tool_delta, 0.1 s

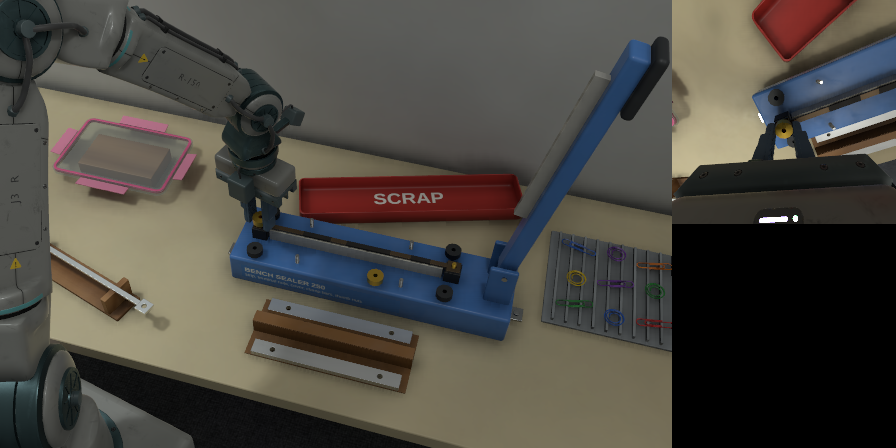R -100 854 768, 1 100 0, 85 0 -53, 24. Base. Camera 951, 1 75 66, 100 -2 0

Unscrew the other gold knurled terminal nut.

R500499500500500446477 B500500500
